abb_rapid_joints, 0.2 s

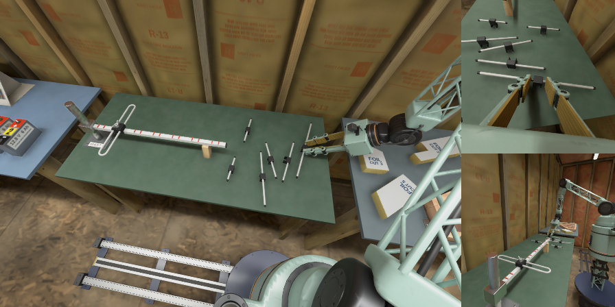R joints 27 55 122 73 46 4, 639 -53 44, 16 69 -70, 98 -22 0, 42. Torso joints 163. Base. Camera 49 222 799, 54 10 -84, 18 -98 0
MoveAbsJ [27.3,54.7,122.3,72.7,46.0,3.7], vmax, fine, tool0;
g_MoveTo 42.4;
Set_torso [162.9];
Set_base [0.0,0.0,0.0];

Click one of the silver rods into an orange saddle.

MoveAbsJ [27.2,54.6,122.6,73.1,45.7,3.5], vmax, fine, tool0;
